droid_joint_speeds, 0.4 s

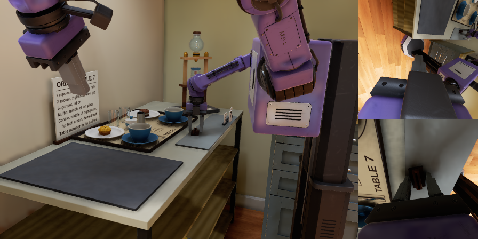R joints 70 99 85 125 -80 -80 -42, 339 -415 33, 0 0 -100, -100 -6 0, 41. L joints 161 47 -4 66 31 -124 11, 458 481 368, -7 -53 -85, -22 -82 53, 0. Torso joints 738. Base. Camera 201 1000 464, 15 -95 -26, -99 -16 2

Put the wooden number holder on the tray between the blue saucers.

[0.00, 0.00, 0.00, 0.00, 0.01, -0.01, 0.00, 0.99, 0.00, 0.00, 0.00, 0.00, 0.00, 0.00, 0.00, 1.00, 0.000, 0.000, 0.000, 0.000]
